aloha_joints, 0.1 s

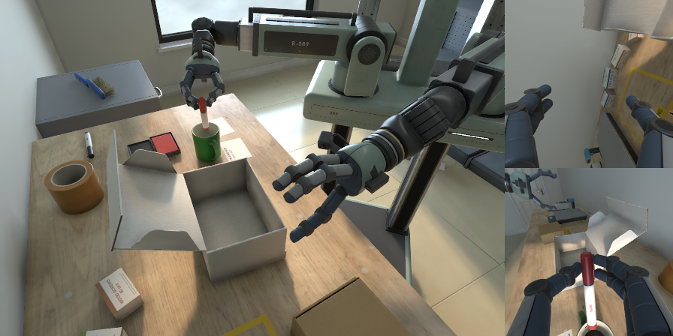R joints 76 92 20 69 -98 -2, 368 -514 228, 87 34 -36, 37 -93 2, 14, tips 0 -17 145, 12 14 146, -12 15 146. L joints -27 95 96 32 -24 -31, 691 -212 283, 75 -61 -25, -22 13 -97, 109, tips 0 64 146, 12 -62 147, -12 -62 147. Torso joints 670. Camera 977 -175 619, -71 -24 -67, -32 95 -1
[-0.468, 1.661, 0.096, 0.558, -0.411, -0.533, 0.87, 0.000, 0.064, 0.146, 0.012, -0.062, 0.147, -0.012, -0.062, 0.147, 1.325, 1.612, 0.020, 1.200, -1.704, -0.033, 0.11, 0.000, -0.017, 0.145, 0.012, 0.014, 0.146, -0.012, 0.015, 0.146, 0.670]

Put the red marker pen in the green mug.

[-0.468, 1.661, 0.096, 0.557, -0.410, -0.532, 0.86, 0.000, 0.064, 0.146, 0.012, -0.063, 0.147, -0.012, -0.063, 0.147, 1.390, 1.559, 0.026, 1.288, -1.729, -0.063, 0.00, 0.000, -0.002, 0.138, 0.012, 0.002, 0.141, -0.012, 0.003, 0.141, 0.670]
